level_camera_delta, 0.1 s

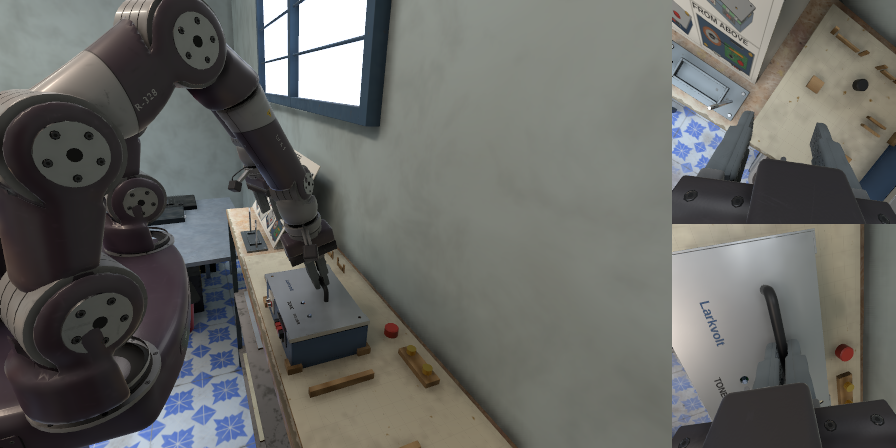R -16 370 601, 25 95 17, 89 -29 35, 9. L -165 329 887, 21 95 23, 73 1 -69, 60. Base. Camera 1336, 2 38 93, 100 -5 0

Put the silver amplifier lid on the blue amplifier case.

R500505500500500500491 L500500500
